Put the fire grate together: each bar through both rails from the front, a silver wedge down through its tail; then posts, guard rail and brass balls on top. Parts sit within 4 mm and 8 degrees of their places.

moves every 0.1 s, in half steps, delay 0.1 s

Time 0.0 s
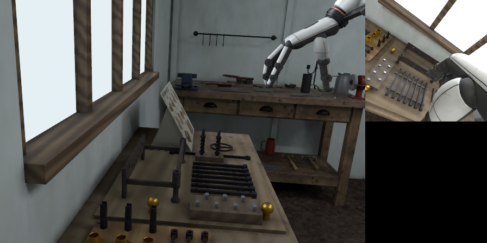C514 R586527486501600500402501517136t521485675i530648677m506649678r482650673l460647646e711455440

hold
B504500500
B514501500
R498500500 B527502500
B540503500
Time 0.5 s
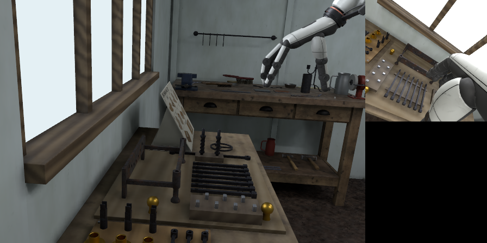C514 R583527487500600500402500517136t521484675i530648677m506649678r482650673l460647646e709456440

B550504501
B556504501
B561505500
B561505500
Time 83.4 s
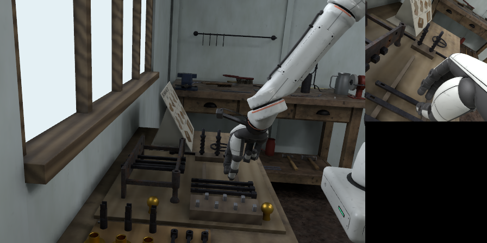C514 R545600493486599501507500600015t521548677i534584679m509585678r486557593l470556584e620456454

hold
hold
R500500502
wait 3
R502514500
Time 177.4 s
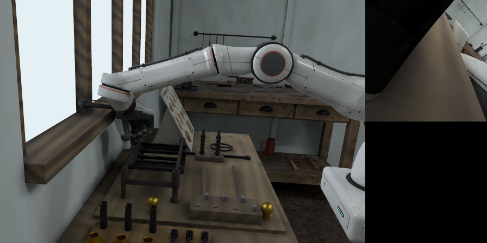C514 R463591516511598515514484598009t524545655i525588657m509561605r486557594l470556584e557510461

R541426472498502504500
R560436458
R575452446498502502500
R584468437498502502500
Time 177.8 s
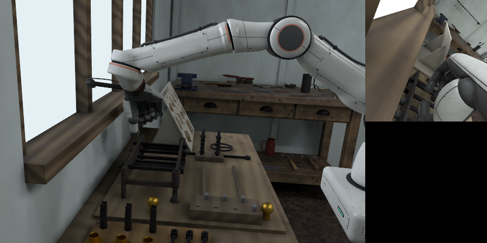C514 R471576510508599514515485598009t524545655i525588657m509561605r486557594l470556584e566493458

R589484432498502502500
R589494432498502502500
R589502432498502502500
R591508432498504502500
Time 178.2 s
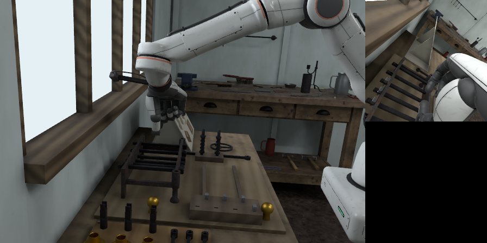C514 R489571496504599514516486598009t524545655i525588657m509561605r486557594l470556584e582475452

R591512432
R587516433498502500500
R587522433498502502500
R586524435498502502500
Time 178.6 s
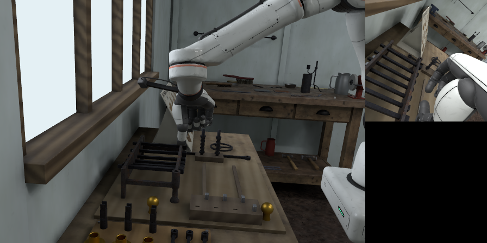C514 R508574481501599513518487597009t524545655i525588657m509561605r486557594l470556584e596465448

R588528435496502500500
R588530435496502502500
R586534437
R584538437498502500500
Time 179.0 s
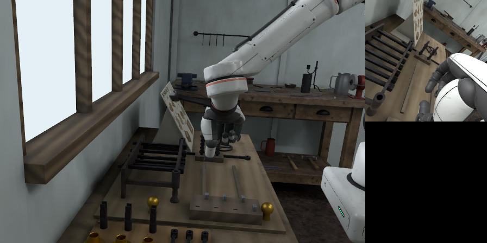C514 R526580466498599513519488597009t524545655i525588657m509561605r486557594l470556584e608460445

R582542437496504502500
R578546442
R573552446496502500500
R565556449496502502500
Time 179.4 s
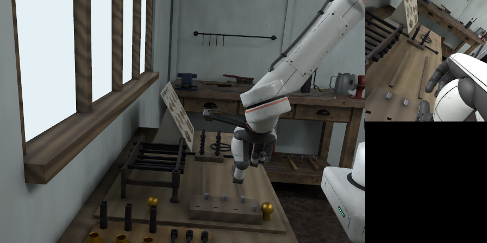C514 R544589453495599512521489597009t524545655i525588657m509561605r486557594l470556584e614459441

R545550465
R526540481
R511522493
R502506500
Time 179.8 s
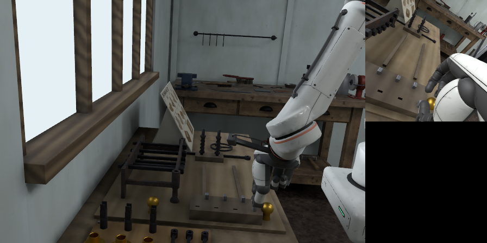C514 R554600445493599512522490597009t524545655i525588657m509561605r486557594l470556584e612460437

R500500502498500500500
hold
hold
hold
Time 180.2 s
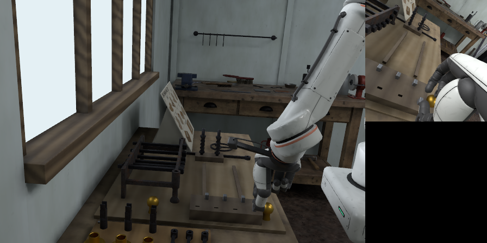C514 R554601445493599511522491597009t524545655i525588657m509561605r486557594l470556584e612460436

R500498502
hold
R498498502
hold
R500500502
hold
